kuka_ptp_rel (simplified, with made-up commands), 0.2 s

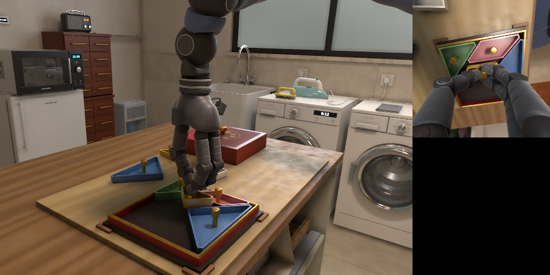R joints 114 13 -112 103 -68 19 17, 710 69 87, -1 1 -100, -95 31 1, 2, tips 0 -13 177, 15 11 178, -15 14 179. Torso joints 621. Camera 398 580 352, 47 -84 -28, -87 -49 3

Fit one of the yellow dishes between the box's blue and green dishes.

PTP_REL {A1 -0.56, A2 0.10, A3 -0.15, A4 0.39, A5 0.23, A6 -0.74, A7 0.26}
GRIP(0.0)
